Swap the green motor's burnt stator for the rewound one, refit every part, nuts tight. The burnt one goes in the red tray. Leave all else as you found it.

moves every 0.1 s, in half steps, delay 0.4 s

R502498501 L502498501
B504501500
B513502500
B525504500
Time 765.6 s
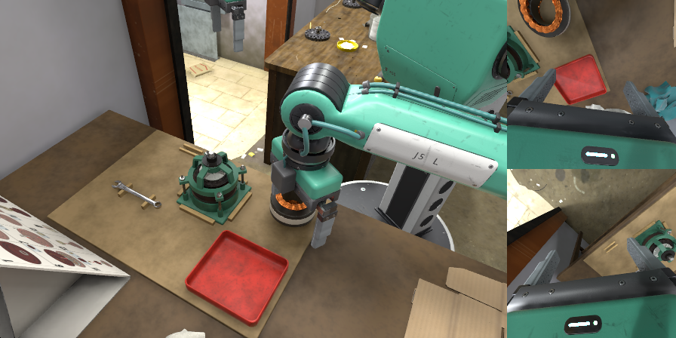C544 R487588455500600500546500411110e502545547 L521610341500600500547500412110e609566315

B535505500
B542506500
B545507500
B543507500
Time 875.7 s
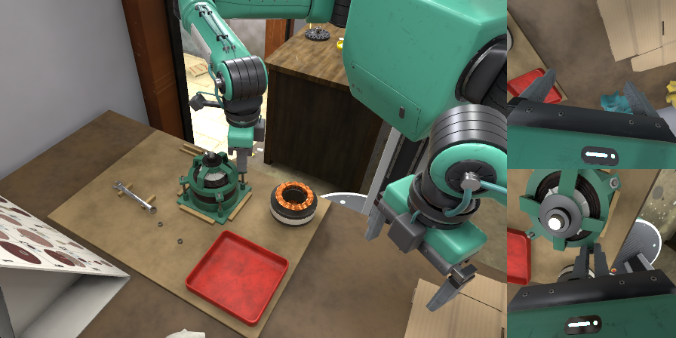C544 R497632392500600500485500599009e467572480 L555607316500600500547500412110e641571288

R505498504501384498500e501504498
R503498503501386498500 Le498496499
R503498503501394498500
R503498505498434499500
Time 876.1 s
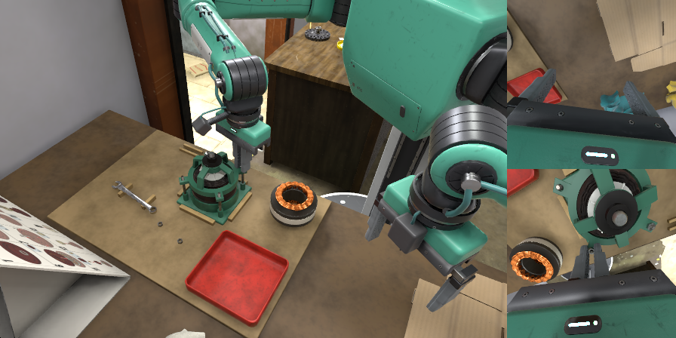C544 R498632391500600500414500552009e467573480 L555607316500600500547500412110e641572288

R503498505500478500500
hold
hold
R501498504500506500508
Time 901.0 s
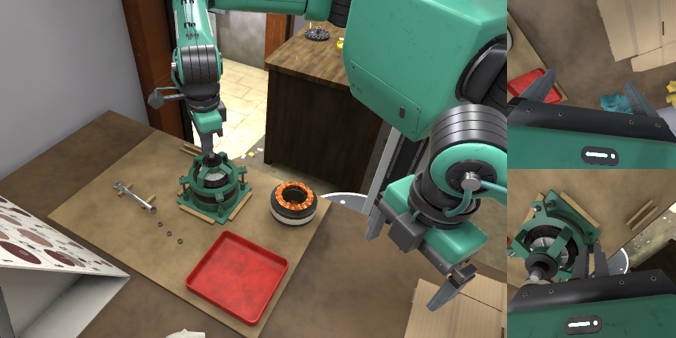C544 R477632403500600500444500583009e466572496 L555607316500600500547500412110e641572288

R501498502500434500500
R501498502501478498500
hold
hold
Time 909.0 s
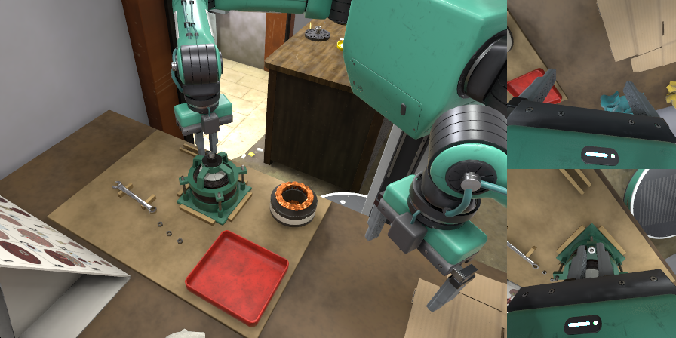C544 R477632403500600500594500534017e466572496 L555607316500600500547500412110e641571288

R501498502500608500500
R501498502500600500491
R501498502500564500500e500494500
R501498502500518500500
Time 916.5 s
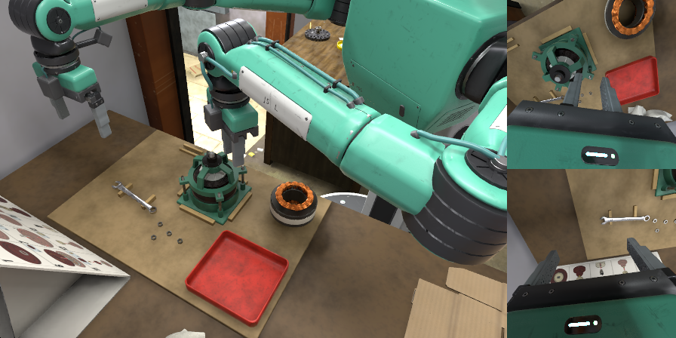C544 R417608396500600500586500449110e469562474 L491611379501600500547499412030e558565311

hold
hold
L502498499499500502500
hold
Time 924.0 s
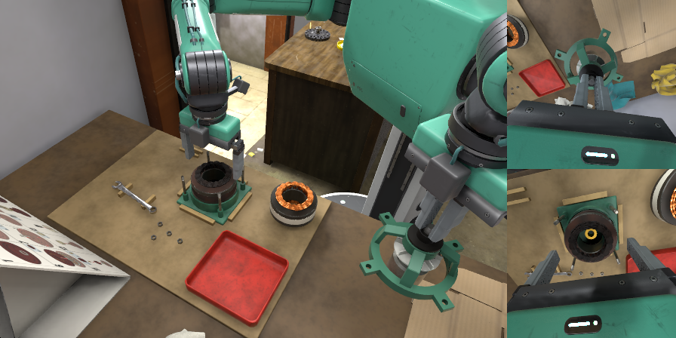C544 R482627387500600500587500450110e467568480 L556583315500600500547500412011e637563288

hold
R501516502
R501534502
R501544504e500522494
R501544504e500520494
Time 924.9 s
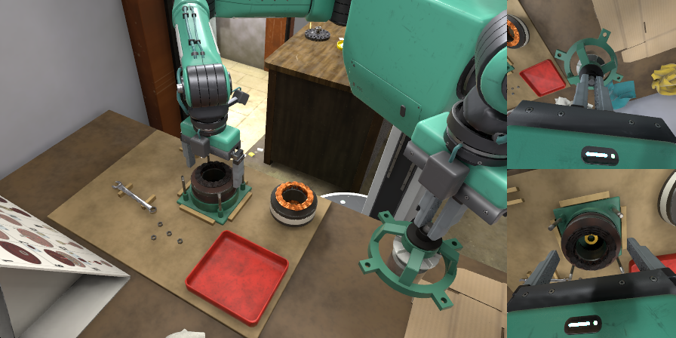C544 R482635387500600500587500450110e467572480 L556583316500600500547500412011e637563288

hold
hold
R501498502500500500460
R499498502500500500460
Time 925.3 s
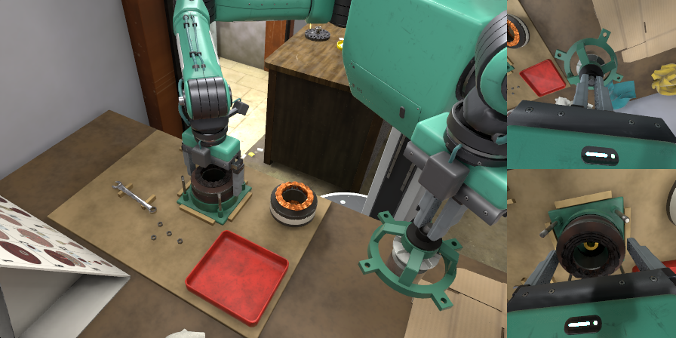C544 R482639387500600500587500450110e467574479 L556582315500600500547500412011e636564288

R501498504500500500460
R503498503498500499490
R503498503498500499490
R503498503498500499490
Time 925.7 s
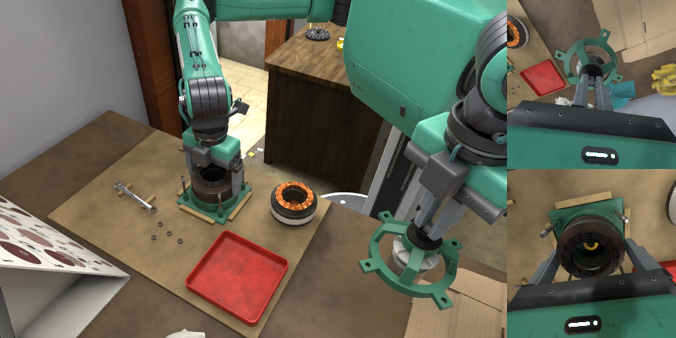C544 R482639387500600500586500450099e467574479 L556583316500600500547500412011e636564288

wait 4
R501482502
R501462502
R501430502
R504408501
R505396491
R508408473e511458464
R516438440e518470432
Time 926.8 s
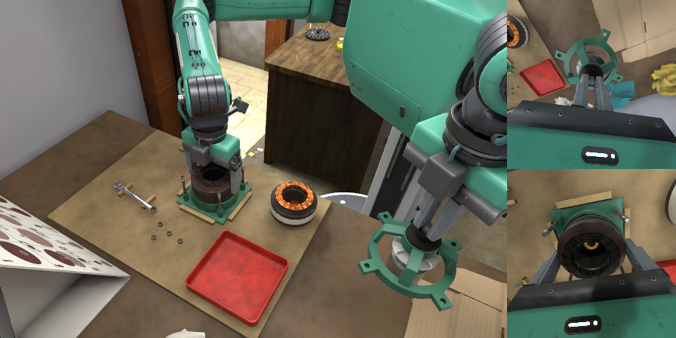C544 R482637387500600500587500450100e467573480 L556583315500600500547500412011e636564288

R524468413e527486406
R528486400e534498395
R528496400e540504395
R527506404e546510397
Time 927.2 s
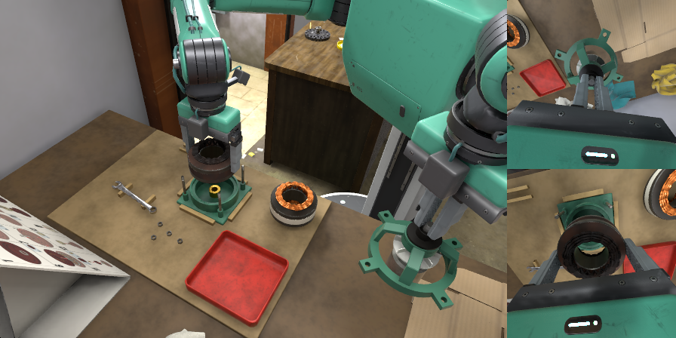C544 R483618383500600500586500450100e469564473 L556583316500600500547500412011e637564288

R527512406e551516401
R526520408e558516405
R524526413e562524406
R519534431e556528425
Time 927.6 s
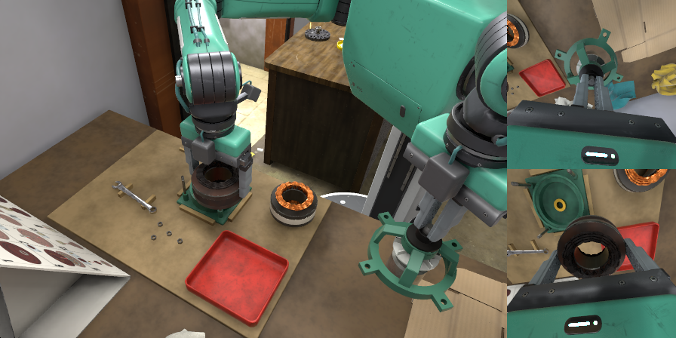C544 R489618360500600500586500450100e478564451 L556583315500600500547500412011e636564288

R514532454e543526446 Le498498499
R506518481e526516470
R502496499e512502489
Re506502494 Le498498499
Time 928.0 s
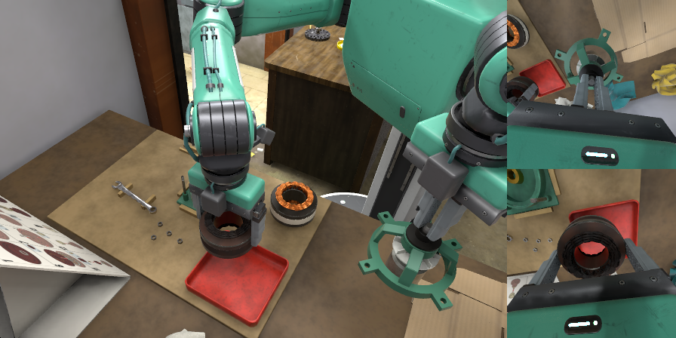C544 R493624342501600500586500450100e487568436 L556583315500600500547500412011e636564288

hold
hold
hold
hold
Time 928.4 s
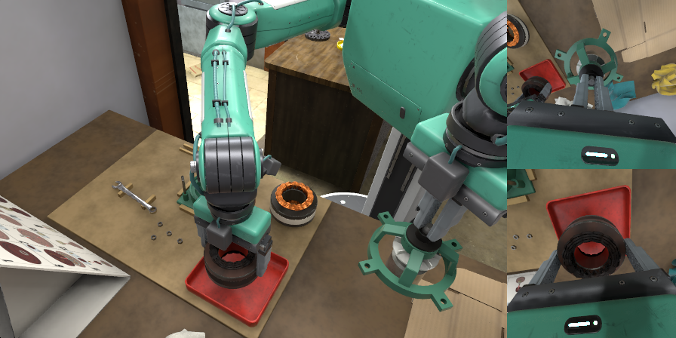C544 R495631335500600500586500450100e492572429 L556583315500600500547500412011e636564288

hold
R500486506
hold
hold
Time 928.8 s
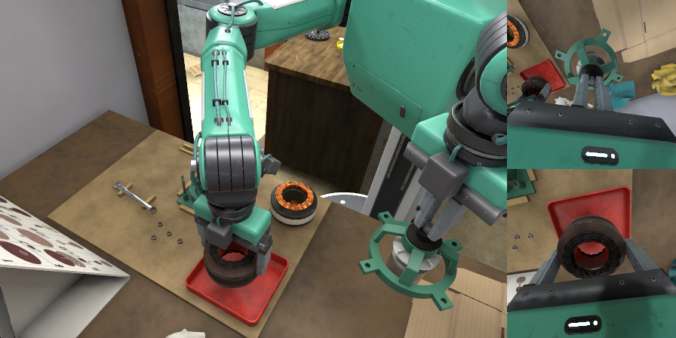C544 R495631335500600500586500450100e492572429 L556583315500600500547500412011e636563288

hold
R510506501
R518524497e513514485
R517532499e512516487
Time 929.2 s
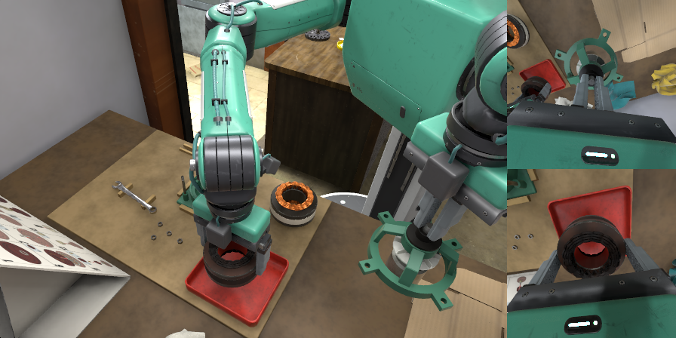C544 R495630335500600500586500450100e492572430 L556583315500600500547500412011e636563288

R510526501
R505518504
R503508505
hold
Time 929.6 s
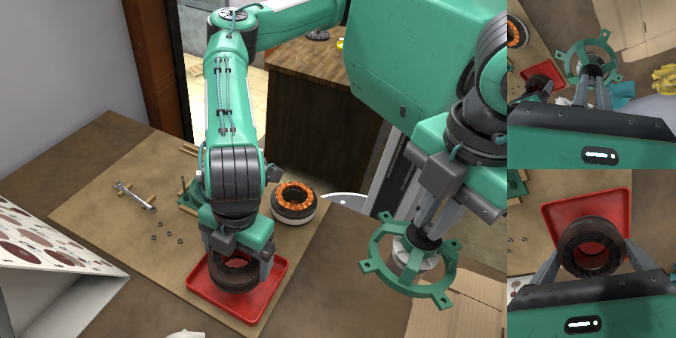C544 R497637334500600500586500450100e493575428 L556583315500600500547500412011e637563288

R503500505500500500510
hold
hold
hold
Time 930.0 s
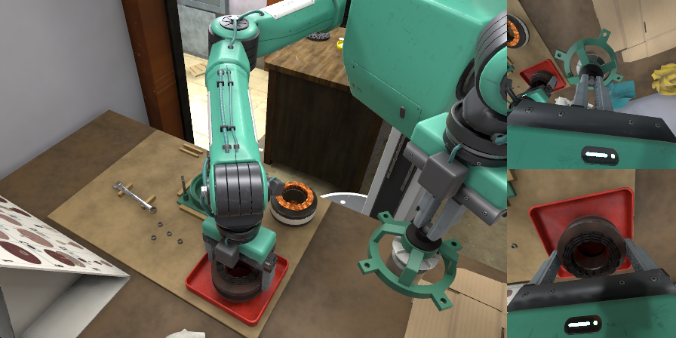C544 R498642334500600500586500450100e493577428 L556583315500600500547500412011e636563288

hold
hold
hold
R501466504
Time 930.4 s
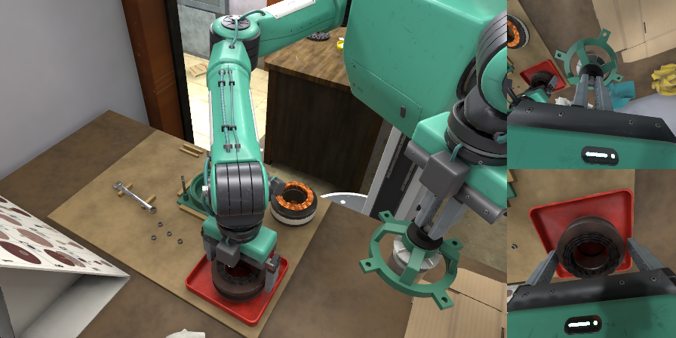C544 R498642334500600500586500450110e494578428 L556583316500600500547500412011e636563288

R502434507
R511418520
R522416538e480452525
R535436563e466458544
R550460584e458472556
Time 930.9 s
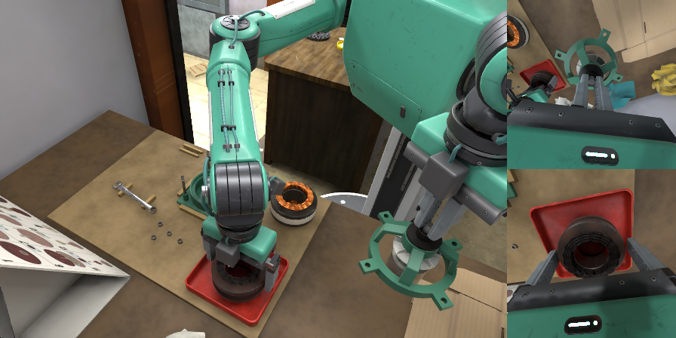C544 R498637334500600500586500450110e493574428 L556583315500600500547500412011e636563288

R556484597e456488564
R558500599e461496559
R560512598e467504555
R557520595e473506548
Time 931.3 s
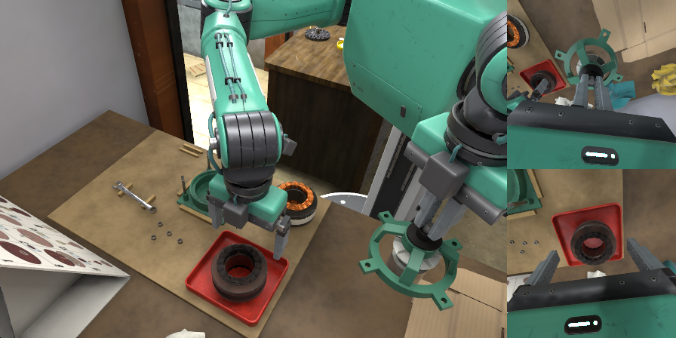C544 R504622344500600500586500450110e485565439 L556583316500600500547500412011e636563288

R550524584
R538520566
R524512539
hold
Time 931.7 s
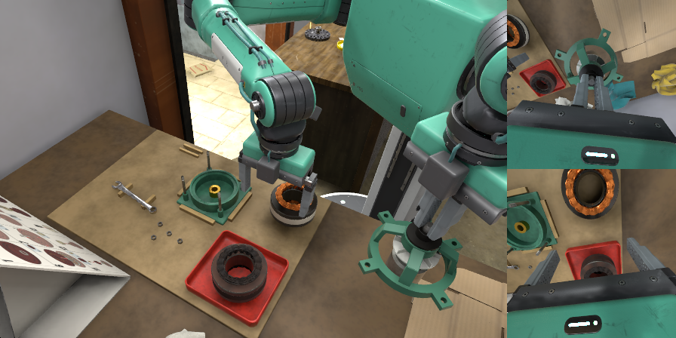C544 R516623365500600499586500450110e477565452 L556583316500600500547500412011e636563288

R503500505
hold
R503500503
R511516503
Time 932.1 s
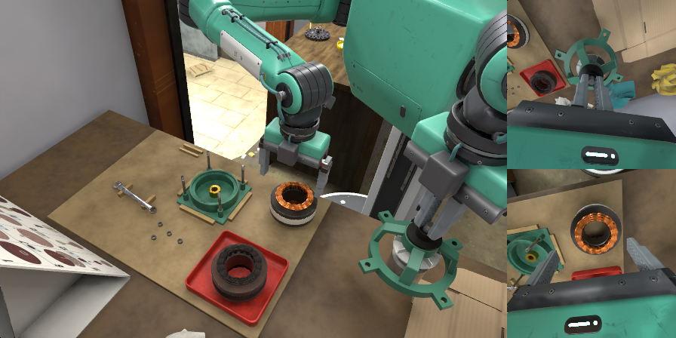C544 R523627376500600499587500450110e475566456 L556583316500600500547500412011e636563288

R520534502
R516546503
R507550504
R501548502
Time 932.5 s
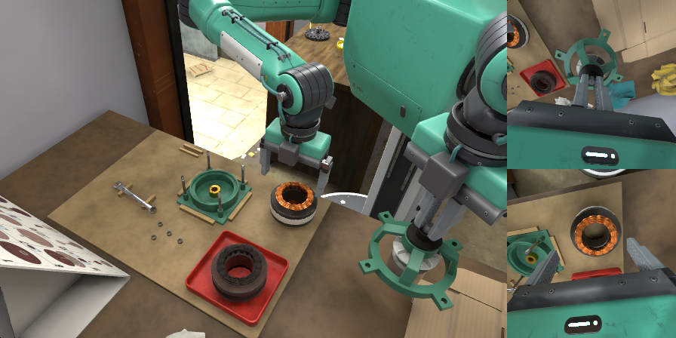C544 R523627376500600500586500450110e475567456 L556583316500600500547500412011e636563288

R501542502e502522494
R501522502e501506498
Re501502498
R501498504
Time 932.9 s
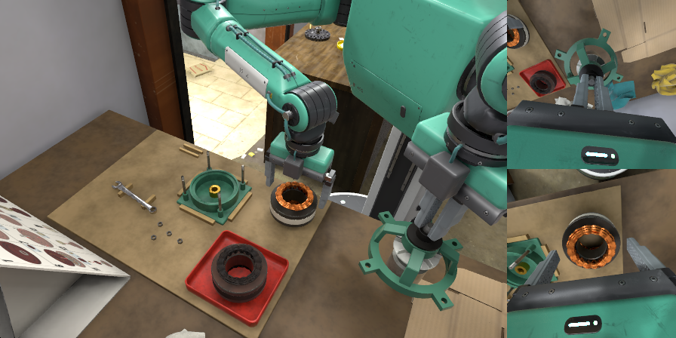C544 R526638376500600500586500450110e476573454 L556583315500600500547500412011e636563288

hold
hold
R499496502500500500460
R499496502500500500460
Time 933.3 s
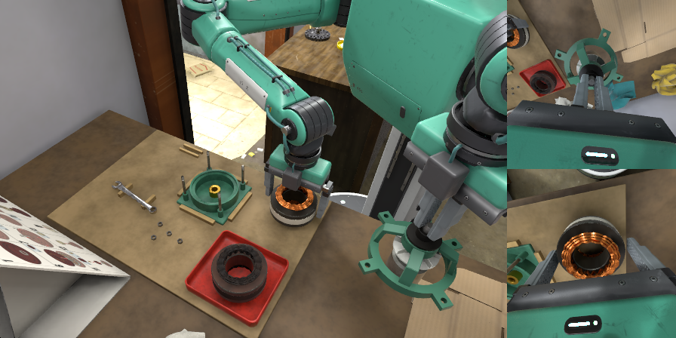C544 R526642376500600500587500450110e476574454 L556583315500600500547500412011e637563288

R501498502499500502460
R501498502499500502490
R501498502500500500490
R501498502499500502490
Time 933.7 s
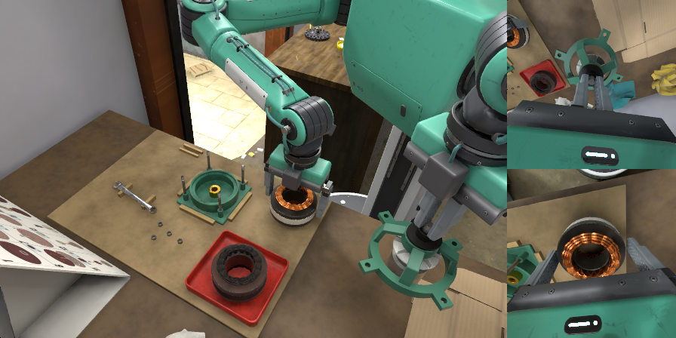C544 R526643376500600500586500450100e476574454 L556583316500600500547500412011e637563288

hold
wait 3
R501476502
R496450505
R481418509
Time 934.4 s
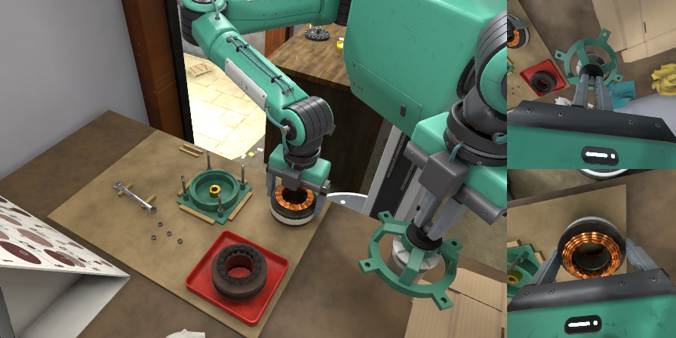C544 R526643376500600500587500450100e476574454 L556583316500600500547500412011e637563288

R462396514
R440402519
R420422524e484464554
R408444526e482478559
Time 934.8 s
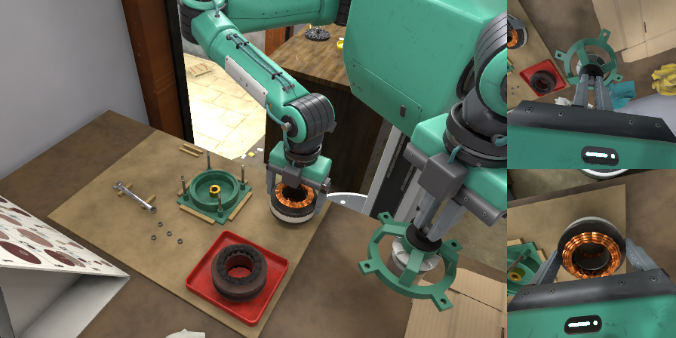C544 R525639376500600501587501450100e476572454 L556583315500600500547500412011e637563288

R403454529e484486558
R403468531e486494554
R403480529e487502548
R420494524e491506537
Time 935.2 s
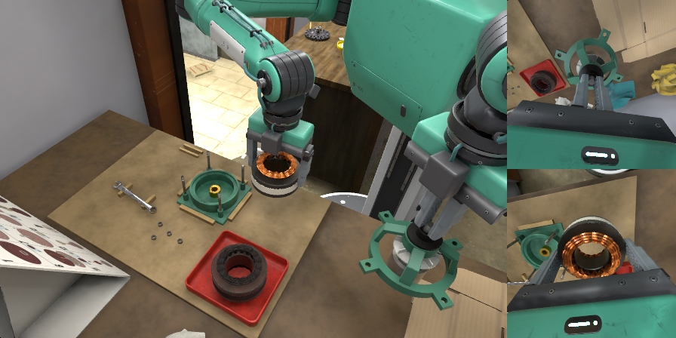C544 R510620380500600500587500450100e471563467 L556583316500600500547500412011e636563288

R440506519e494508527
R469504512e497508510
Re499502502
hold
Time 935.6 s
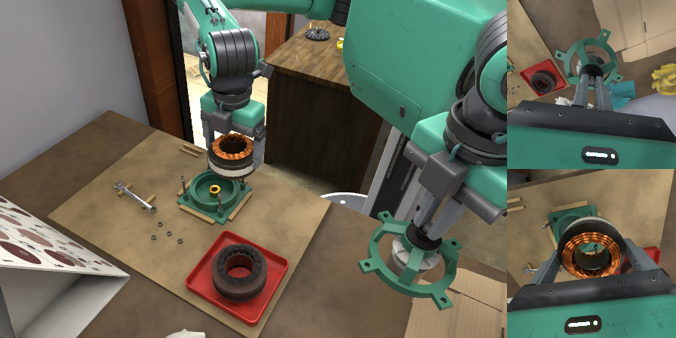C544 R488617386500600500587500450100e468563478 L556583316500600500547500412011e637563288

hold
hold
hold
hold
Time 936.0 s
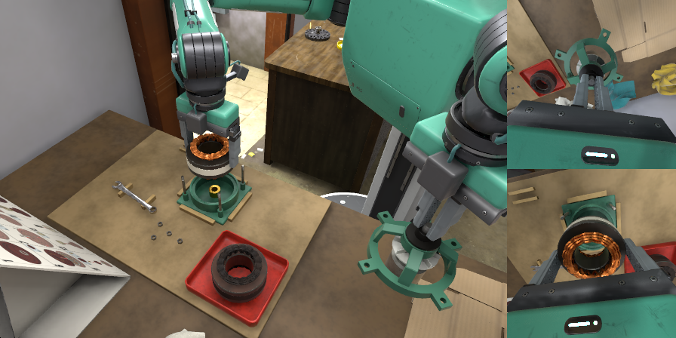C544 R482619387500600500587500450100e468564480 L556583315500600500547500412011e637564288

R503490503
hold
hold
hold
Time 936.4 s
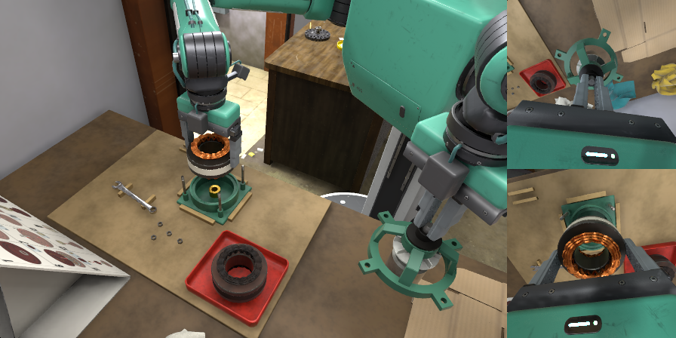C544 R482619387500600500587500450100e468564480 L556583315500600500547500412011e637563288

R501510504
R501532504
R501546504e497530495
R501544504e499522498
R503538505e500522494
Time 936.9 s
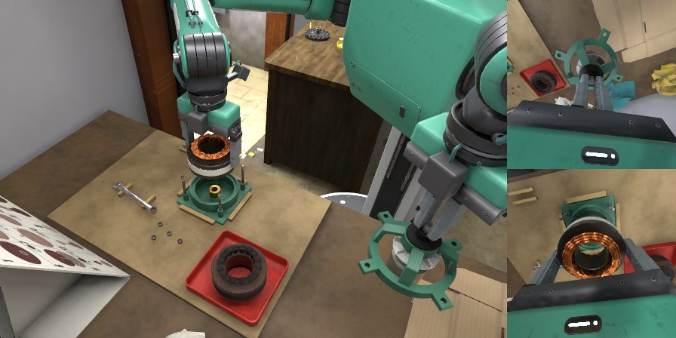C544 R482620387500600500587500450100e468565480 L556583315500600500547500412011e637563288

R503528505e500522494
R501514502498500499500e501512496
R503510503e501506498
R501504502e501504498
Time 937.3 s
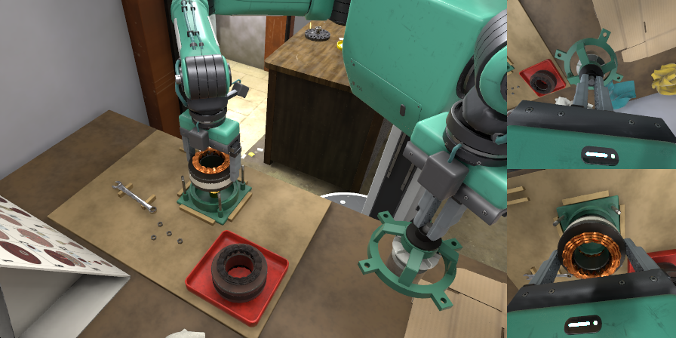C544 R482630387500600500587500450100e467570480 L556583315500600500547500412011e637563288

R501500502e500504494 Le496494499
R503498505e499508496
Re501496496
hold
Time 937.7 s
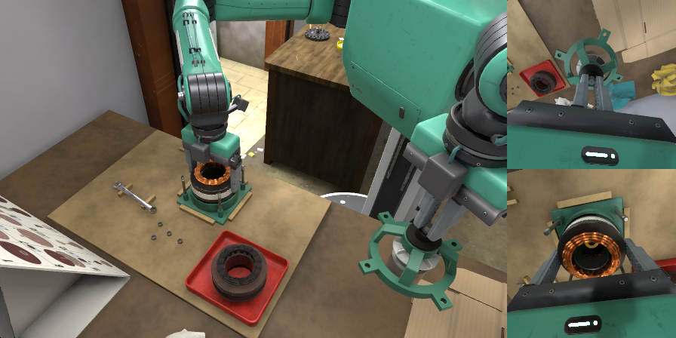C544 R482638387500600500587500450100e467574480 L556583315500600500547500412011e636564288

hold
hold
R501500502498500501510
hold
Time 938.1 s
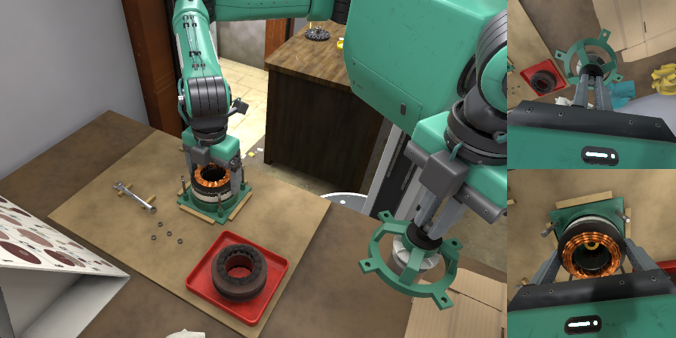C544 R482639387500600500586500450100e467574479 L556583316500600500547500412011e637564288

R501500504500500500500
hold
hold
hold
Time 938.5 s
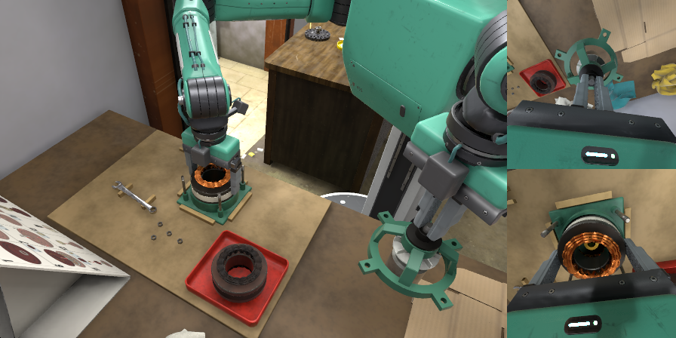C544 R482639387500600500587500450110e467574480 L556583316500600500547500412011e637563288

hold
R501470502 L486492519
R499446504 L469494534
R490446505 L453496553
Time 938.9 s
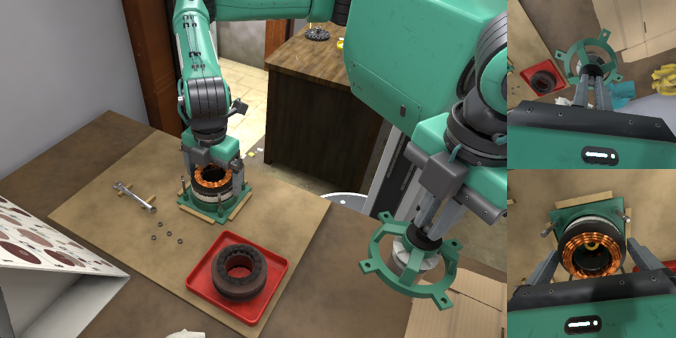C544 R482639387500600500587500450110e467574480 L556583315500600500547500412011e637563288

R475458507 L441498564
R447464511 L433498569e411476504
R420468515500500500460 L433498569e412476509
R407466516500500500460 L432498571e408476514
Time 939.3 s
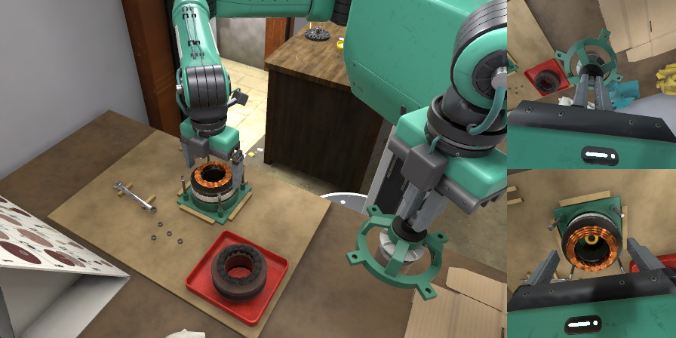C544 R481631388500600500587500450110e467571480 L549583322500600500547500412011e628562287

R404464515499500502460 L432498571e404480519
R404464515499500502460 L433498569e408484522
R402464514500500500460 L433500569e408484528
R403464517500500500478 L433500569e409486533
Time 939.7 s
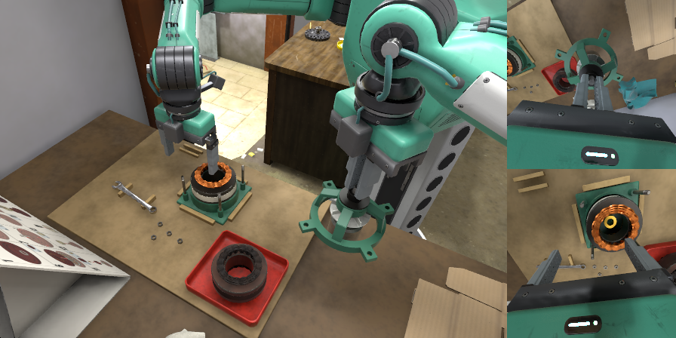C544 R465624390501600500587500450082e467568484 L534585337500600500547500412011e609557289

R403464517 L433500569e411486538
R404464515 L433502569e412490542
R408466514 L435502568e415496545
R419470513 L433502568e418494550
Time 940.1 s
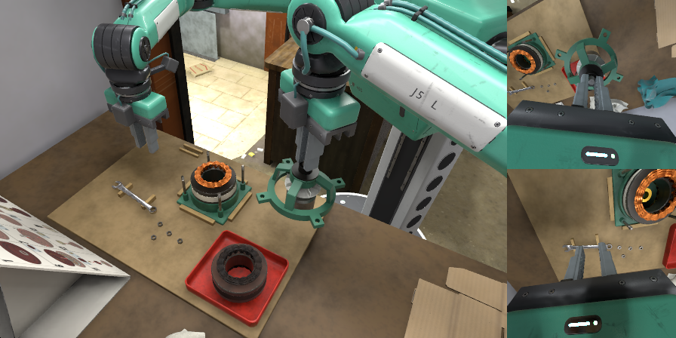C544 R443617393501600500587499450020e467565483 L519587351500600500547500412011e589553295

R436476510 L433504568e420494555
R465484506 L433504568e424496558
L435506568e427498561
L438508565e434504559
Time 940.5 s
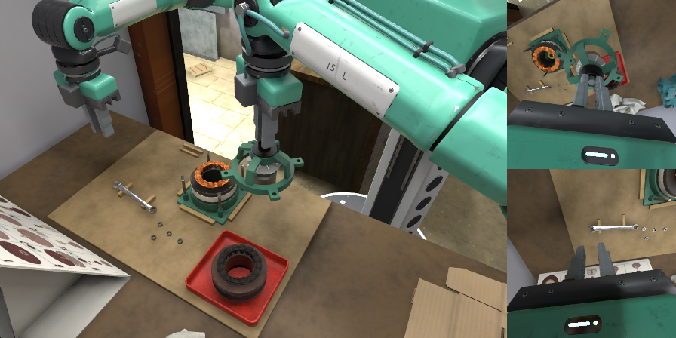C544 R422610396501600500587499450020e469562477 L503589366500600500547500412011e570552305

L442514560e441508557
L458520542e458512542
R504498501 L478526523e474516523
L494528506e487518509
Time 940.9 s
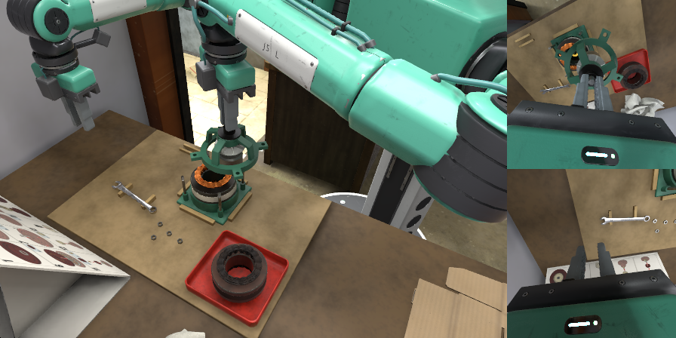C544 R417608396501600500587500450020e470562474 L488593381500600500547500412011e555551318

L502526501e493518502
L504512499e498512499
Le498506501
hold
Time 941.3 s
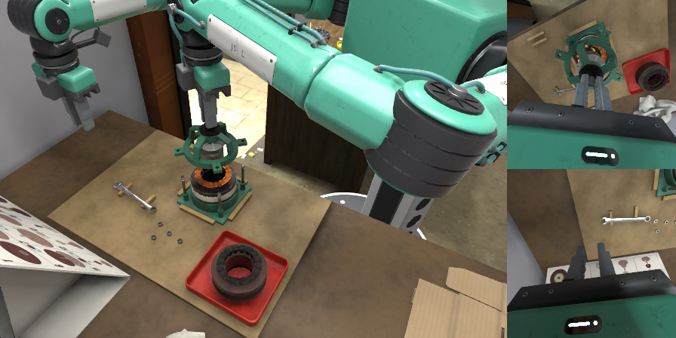C544 R417608396500600500587500450020e469562474 L481600388500600500547500412011e548555324

hold
hold
hold
R504498499 L503492497
